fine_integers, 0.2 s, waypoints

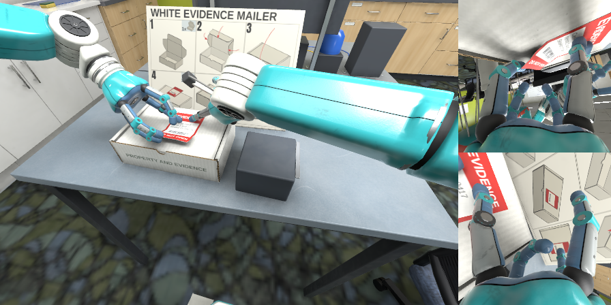R 541 127 92, 71 31 -64, 51 -85 15, 126, tips 0 -83 118, 72 0 123, 0 73 123, 17 0 79. L 415 223 110, -18 -73 -65, 94 6 -34, 85, tips 0 75 123, 27 0 126, 0 -23 123, -27 0 122. Base. Head 14 46. Camera 152 18 353, 68 17 -72, 24 -97 0
54111,12654,9245,-26334,-8295,-12935,12610,0,-8346,11825,7235,0,12304,0,7303,12315,1690,0,7892,41481,22284,10990,16169,20071,-10720,8485,0,7521,12312,2719,0,12602,0,-2304,12325,-2729,0,12200,0,0,0,2429,8012

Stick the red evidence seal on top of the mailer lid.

54447,11918,7578,-26974,-8894,-13247,12577,0,-6146,12825,7163,0,12350,0,7165,12361,1715,0,7916,40832,22435,10584,16153,20181,-10923,7381,0,6639,12731,2674,0,12688,0,-2341,12258,-2784,0,12182,-53,-2,-2,2347,8002
